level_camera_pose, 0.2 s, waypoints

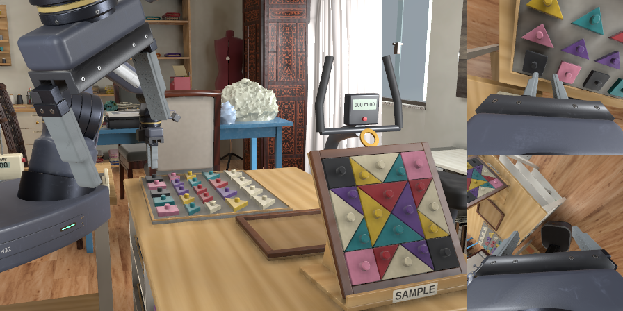R -104 72 465, 19 92 34, -41 39 -82, 110. L -264 323 1545, 0 100 -1, 44 -1 -90, 28. Base. Camera 1197, 0 19 98, 100 1 0
R474518366519592534459539418110 L434581636500600499544499410028 B500500500

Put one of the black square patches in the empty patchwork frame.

L431583643500600500548500412028
